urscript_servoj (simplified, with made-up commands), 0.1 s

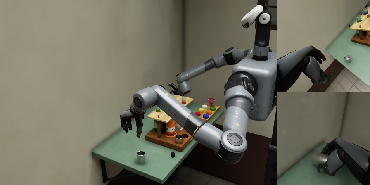R joints 61 52 -82 75 -152 55 -33, 699 -261 26, 54 25 -80, 38 -92 -3, 37, tips 17 19 123, 26 73 124, 6 71 124, -13 40 63. L joints -31 66 44 125 83 -74 -3, 415 483 268, 0 1 -100, -97 23 0, 50, tips 17 -14 123, 27 -79 124, 6 -80 125, -13 -40 66. Torso joints 707. Base. Camera -300 1356 960, 56 -72 -41, -81 -59 -5
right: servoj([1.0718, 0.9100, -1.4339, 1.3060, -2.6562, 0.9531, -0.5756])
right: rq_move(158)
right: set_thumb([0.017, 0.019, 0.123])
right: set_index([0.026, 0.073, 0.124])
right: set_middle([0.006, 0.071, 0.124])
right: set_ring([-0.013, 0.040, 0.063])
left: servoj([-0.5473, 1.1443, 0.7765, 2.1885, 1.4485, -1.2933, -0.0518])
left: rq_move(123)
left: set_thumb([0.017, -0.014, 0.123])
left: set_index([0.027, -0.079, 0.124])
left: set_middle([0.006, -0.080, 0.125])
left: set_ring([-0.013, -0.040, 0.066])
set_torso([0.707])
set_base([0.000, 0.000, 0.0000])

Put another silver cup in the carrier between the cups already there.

right: servoj([1.0838, 0.9323, -1.4294, 1.3323, -2.6406, 0.9647, -0.5868])
right: rq_move(198)
right: set_thumb([0.018, 0.029, 0.122])
right: set_index([0.026, 0.067, 0.123])
right: set_middle([0.006, 0.066, 0.123])
right: set_ring([-0.013, 0.040, 0.060])
left: set_thumb([0.017, -0.013, 0.123])
